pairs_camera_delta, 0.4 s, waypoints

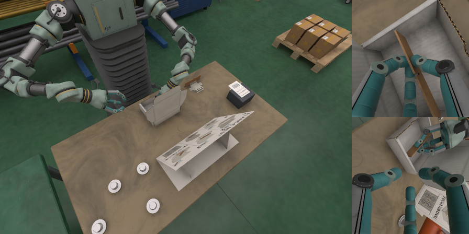R -271 -68 821, 67 12 73, 72 15 -68, 32, tips 0 -24 147, 20 12 147, -21 12 147. L -106 -57 960, -54 70 48, -58 -71 39, 0, tips 0 10 146, 5 -4 146, -6 -4 146. Base. Camera 846, 4 -52 -85

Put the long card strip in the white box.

R: position x=+0 y=+0 z=+0 grip=-1 thumb thumb_x=+0 thumb_y=+0 thumb_z=+0 index index_x=+0 index_y=+0 index_z=+0 middle middle_x=+0 middle_y=+0 middle_z=+0 | L: position x=-1 y=+7 z=+12 rotation rx=-0.1 ry=+0.0 rz=-0.1 grip=+7 thumb thumb_x=+0 thumb_y=-16 thumb_z=-9 index index_x=-18 index_y=+11 index_z=-13 middle middle_x=+18 middle_y=+11 middle_z=-13 | base forward=+0 left=+0 turn_left=+0.0
